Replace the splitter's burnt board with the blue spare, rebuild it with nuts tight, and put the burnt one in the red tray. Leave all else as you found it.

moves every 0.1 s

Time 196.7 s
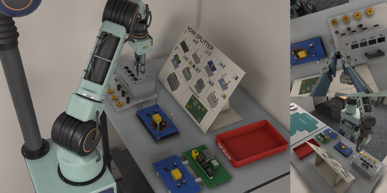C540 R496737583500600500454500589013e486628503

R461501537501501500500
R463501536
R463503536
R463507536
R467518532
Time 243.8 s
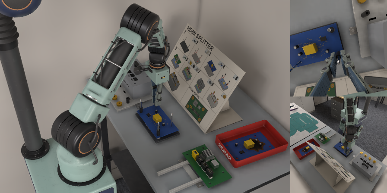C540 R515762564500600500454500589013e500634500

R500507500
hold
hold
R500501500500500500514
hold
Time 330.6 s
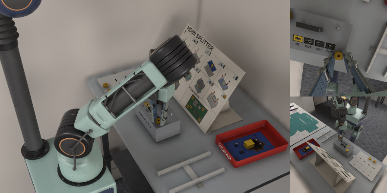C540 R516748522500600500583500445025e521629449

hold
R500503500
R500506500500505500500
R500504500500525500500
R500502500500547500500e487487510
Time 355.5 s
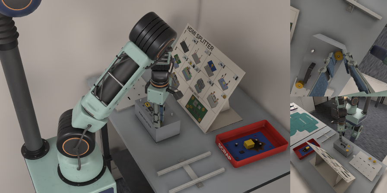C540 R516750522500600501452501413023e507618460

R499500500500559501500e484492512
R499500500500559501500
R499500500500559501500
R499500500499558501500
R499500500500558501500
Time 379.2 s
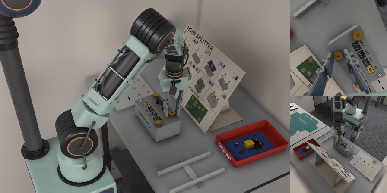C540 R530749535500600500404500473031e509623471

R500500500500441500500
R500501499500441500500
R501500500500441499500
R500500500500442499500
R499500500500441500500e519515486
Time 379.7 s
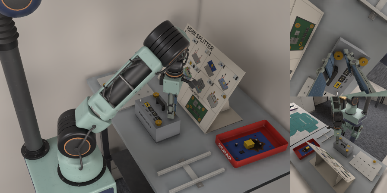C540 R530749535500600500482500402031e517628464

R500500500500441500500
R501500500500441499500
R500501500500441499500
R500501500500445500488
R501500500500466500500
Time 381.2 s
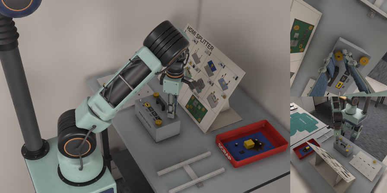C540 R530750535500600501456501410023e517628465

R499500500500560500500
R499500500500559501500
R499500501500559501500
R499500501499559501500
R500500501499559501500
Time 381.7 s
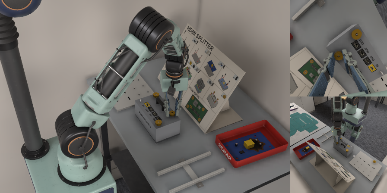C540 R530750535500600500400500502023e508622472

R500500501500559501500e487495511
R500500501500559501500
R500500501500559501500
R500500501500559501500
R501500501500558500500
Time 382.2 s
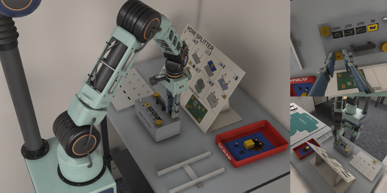C540 R530750535500600500448500585023e500619479

R501500501500559500500
R501500501500558500500
R501500501500560500500e489498509
R501500500500559500500
R501500500500559500500
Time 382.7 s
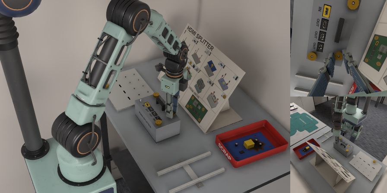C540 R530750535500600500564500577023e492618485

R501500500500559500500
R501500500500555500510
R501500500500534500507
R501500500500511500500
hold
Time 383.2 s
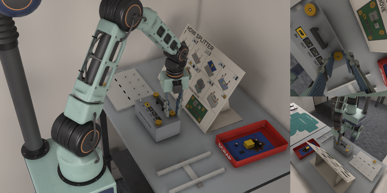C540 R530750535500600501597500523031e487618489

hold
hold
R499500500500500500500
R500500500500496500500
R500500500500475500500
R500500500500453500500
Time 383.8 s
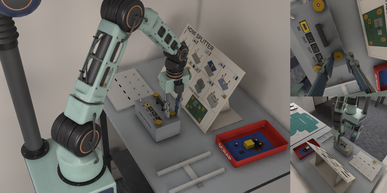C540 R530750535500600500588500548031e488618488

R500500500500443500500
R500500500500442499500
R500500500500440499500
R499500500500440500500e516502486
R499500500500441500500
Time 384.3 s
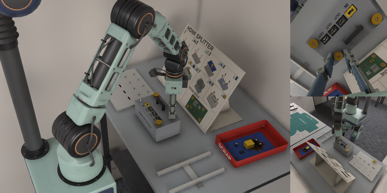C540 R530750535500600500507500600031e495618482

R500500500500441500500
R500500500500442500500
R500500500500441499500
R500500500500440499500
R499500500500441500500
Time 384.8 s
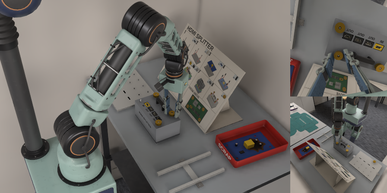C540 R530750535501600500413500549031e503620476

R500501500500442500500e518508486
R500500499500441500500
R500500499500442500500
R500500500500441499500
R500501500500441499500
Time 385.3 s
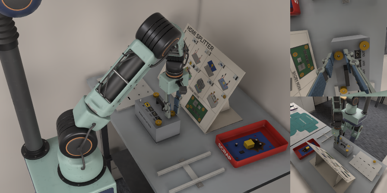C540 R530750535500600500425501433031e512625468

R500500500500441500500
R501500500500442500500e519514485
R500500500500442499500
R500500500500441499500
R500500500500440500500
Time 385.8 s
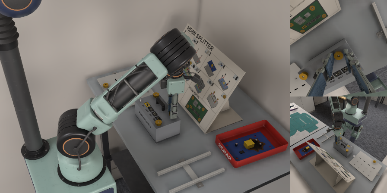C540 R530750535500600500517500401031e521632461

R501501500500441500500
R501501500500445500488e516518488
R500500500500467500500
R500500500500489500500
hold
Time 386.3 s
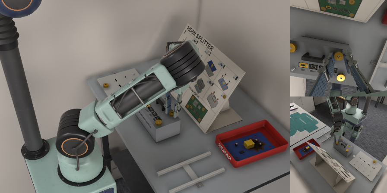C540 R530750535500600500580500440025e527639457

R500500499500505500500
R500500499500525500500
R500500499500547500500
R500500499500558500500
R499500499500560500500e485484511
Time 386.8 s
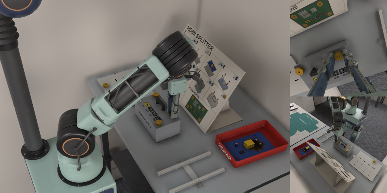C540 R530750535500600501521501402025e522633460

R499500499500560501500
R499500500500559501500
R499500500500558501500
R499500500499558501500
R499500500499559501500
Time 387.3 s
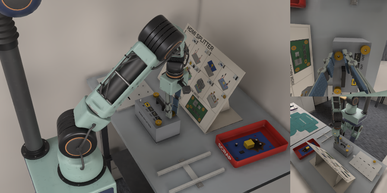C540 R530750535500600501428501430025e514625467

R499500501499559501500
R499500501500558501500
R499500501500559501500
R500500501500559501500e487495511
R500500501500559501500
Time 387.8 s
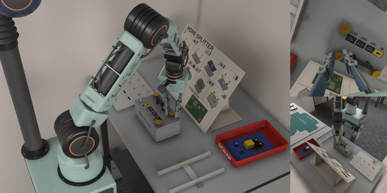C540 R530750535500600500410500545025e504621474

R500500501500560501500
R500500501500559501500
R501500501500559500500
R501500501500559500500
R501500501500559500500
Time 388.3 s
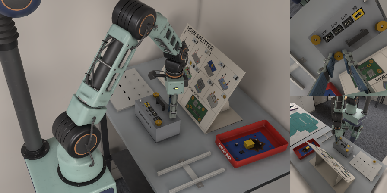C540 R530750535500600500502500600025e496619481

R501500501500559500500e489498509
R501500500500559500500
R501500500500560500500
R501500500500559500500
R501500500500554500510
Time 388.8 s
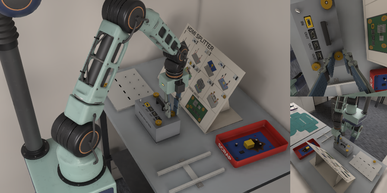C540 R530750535500600501591500542025e489618487

R501500500500533500506
R501500500500512500500
R500501499
hold
hold
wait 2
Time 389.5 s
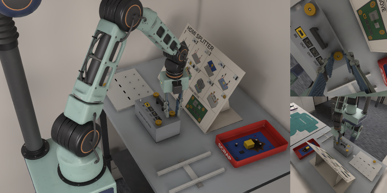C540 R530750535500600501597499523031e487618489

R500500500500475500500
R500500500500450500500
R500499500500441500500
R500500500500440499500
R500500500500440499500
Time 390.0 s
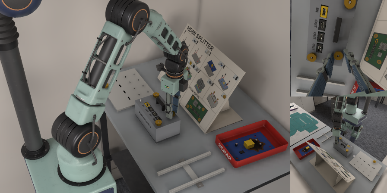C540 R530750535500600501559499581031e492618484

R499500500500441500500e516503487
R500500500500441500500
R500500500500441499500
R499500501500441499500
R499500500500441500500
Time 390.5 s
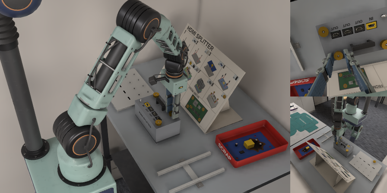C540 R530750535500600501443500582031e500619478

R500500500500441500500
R500500500500441499500e517506487
R500500500500441499500
R500500499500441500500
R500501499500442500500
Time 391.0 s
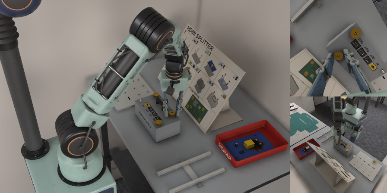C540 R530750535500600501401500484031e509623471

R500500500500442499500
R500500500500442499500
R500500500500441500500
R501500499500441500500e519515485
R501500499500441499500
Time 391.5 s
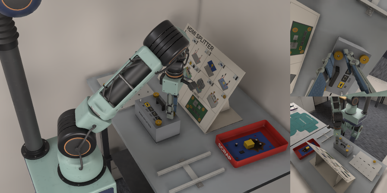C540 R530750535500600500472500404031e518629464

R500500500500441499500
R499501501500441500500
R500501500500442500500
R501500500500445499483e516517488
R500500500500465499500
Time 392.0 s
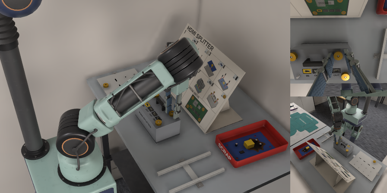C540 R530750535500600500573500431031e527638458

R500500500500488500500
hold
hold
hold
R501500500500505500500
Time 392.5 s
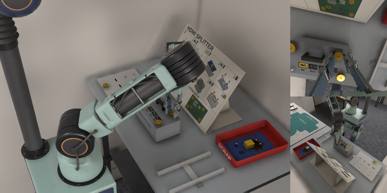C540 R530750535500600500580500439024e528639457

R500500499500525500500
R500500499500547501500
R500500499500558501500
R500500500500560501500
R500500500500560501500
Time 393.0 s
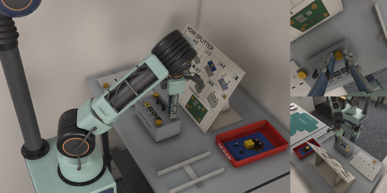C540 R530750535500600501510501400024e521631462

R500500500500559500500e484487512
R500500500500560500500
R500500500500559501500
R500500500500559501500
R500500500499558501500
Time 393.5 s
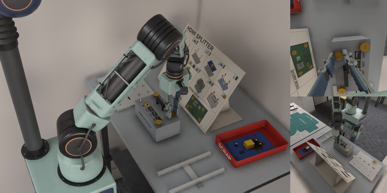C540 R530750535500600501414500448024e512625468

R500500500499559501500
R500500501499559500500
R500500501499559500500
R500500501500559501500e488495511
R500500501500559501500
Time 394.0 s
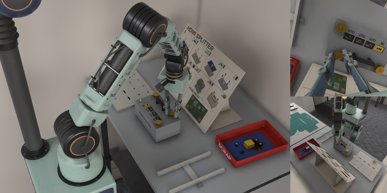C540 R530750535500600500417500555024e503620476

R500500501500558501500
R500500501500559500500
R500500501501559500500
R501501501501558500500
R501501501500559500500
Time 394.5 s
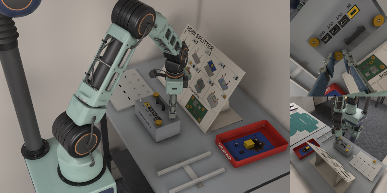C540 R530750535500600500502500600024e495618482

R501501500500559500500
R500501500500557500500e490499508
R500500501500545500500
R500500501500532500500
R501500501500527500500
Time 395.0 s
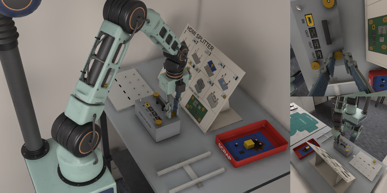C540 R530750535500600500587500550023e490618487

R501500501501526500500
R501500500501527500500
R501500500500527500500
R501501500500527500500
R501501500500525500500
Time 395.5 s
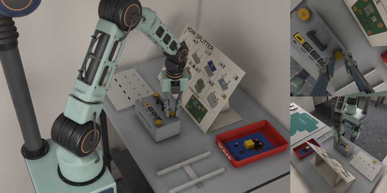C540 R530750535500600500600500508023e486618490

R501501500500516500500
R501501500500507500500
hold
hold
R501501499500501500510
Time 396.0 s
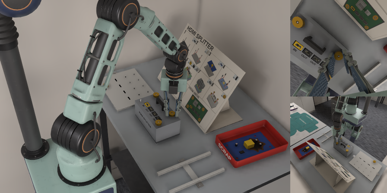C540 R530750535500600501599500490024e485618490

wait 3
R499500500
hold
R500500500
hold
hold
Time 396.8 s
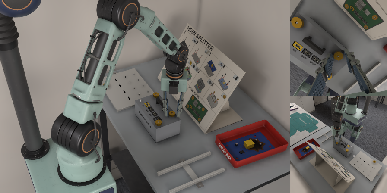C540 R530750535500600501599500489034e486618490

R498483502500498500500
R493468506500495500500
R481471518500484500500
R469486530499473500500
R464496537499469500500
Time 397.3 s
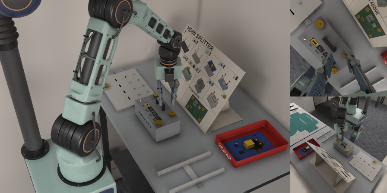C540 R524740540500600501600500506034e480615488

R462499537500468500500
R462500536500467500500
R461501537500467500500
R461501538501467500500
R462500536501468500500
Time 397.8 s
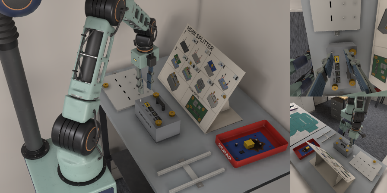C540 R502740563500600500573500568034e476618496

R462499536501468500500
R463500536500468500500
R462501537500467500500
R462501537501468500500e499518521
R462500537501468500500
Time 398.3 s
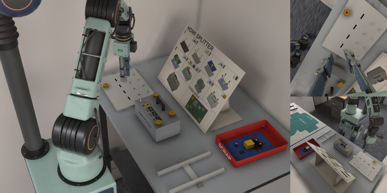C540 R483740581500600500525500597034e474626507

R463501537501468500500
R463508536500469500500
R465516534500470500500
R471529528501475501500
R479538520501482501500
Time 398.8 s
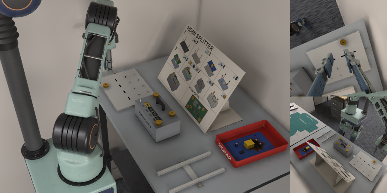C540 R461747601500600500464500593034e469642521

R489540512501490500500
R494534506501495500500
R499519502
hold
hold
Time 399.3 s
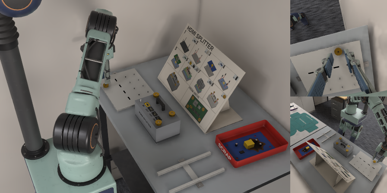C540 R458761605500600500454500589034e468651527

hold
R500509500
R500518500
R500521500
R500517500
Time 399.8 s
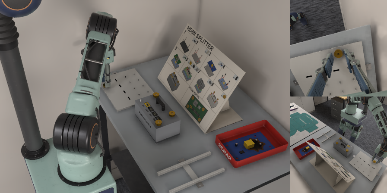C540 R458767605500600500454500589034e468654528

R500509499
hold
R500500500
R500500501500500500485
hold
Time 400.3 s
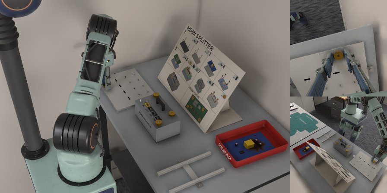C540 R458769605500600500454500589034e468656529

hold
hold
hold
hold
hold
hold
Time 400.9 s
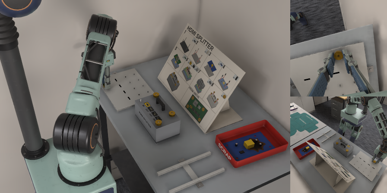C540 R458769605500600500454500589025e468656529

hold
hold
R500482499
R501464498
R504452495
R509452489
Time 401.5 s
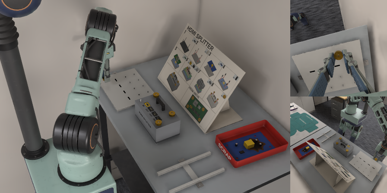C540 R459756604500600501454499589025e468648525

R516456481
R523463473e516466472
R528475467
R531485463
R533493460
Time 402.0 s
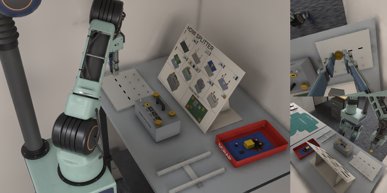C540 R472739588500600501454499589025e476629509

R533498460
R534500460
R534500460
R534500460
R533501461
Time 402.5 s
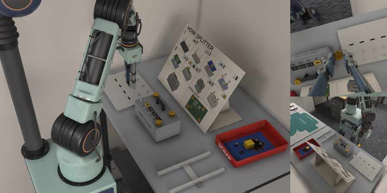C540 R490738566500600501454499589025e482619493

R526507469
R517512479
R509510490
hold
hold
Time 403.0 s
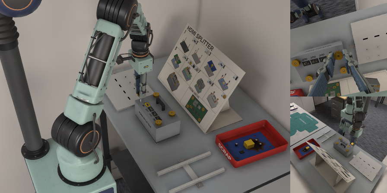C540 R499742556500600500454500589025e485617489

hold
R501508500
R502516500
R501514500
R500508501501496500500
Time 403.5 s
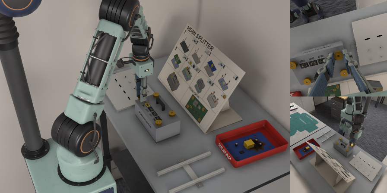C540 R499746556500600500454500589025e486619491

R499503501501476499500
R499501502500454499500e516505495
R499500502500444500500
R498500501500444501500
R498500500501442500500
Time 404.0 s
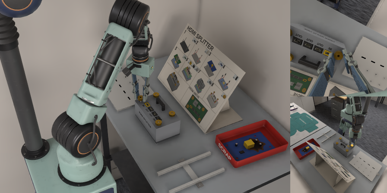C540 R499748556500600500404500529025e493621489

R498500499501443500500
R498500499500443500500
R498500498499442500500
R499501498500442500500
R500501498500443500500
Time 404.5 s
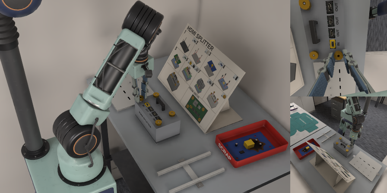C540 R499748556500600501430501428025e503625485

R501501498500443500500e523514492
R501501498499443500500
R501500499500443499500
R501500499500443499500
R501501500500443499500
